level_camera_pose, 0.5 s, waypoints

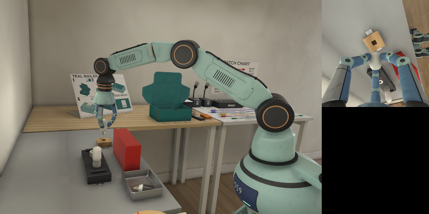R -231 305 1004, 0 100 0, 80 0 -60, 23, tips 0 -19 147, 17 10 146, -17 10 147. Camera 412, 1 20 98, 100 -7 0
R442576501500600500580500440023t500500500i500500500m500500500

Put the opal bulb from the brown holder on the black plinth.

R443573469500600500593500464008t500514494i484490491m518489491
